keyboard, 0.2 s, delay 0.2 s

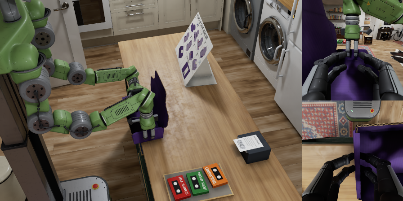R -80 1200 1107, -1 100 0, -21 0 98, 3, tips 18 0 143, 18 19 144, -18 20 144, -18 1 144. L -117 1134 1256, 23 15 -96, -97 0 -23, 28, tips 19 22 146, 18 -22 146, -18 -23 146, -18 21 146. Base. Camera 2112, -4 66 75, 100 5 0

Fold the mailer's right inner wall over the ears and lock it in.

R> x3 L> a3 f3 w12 k2 q1 l1 z4
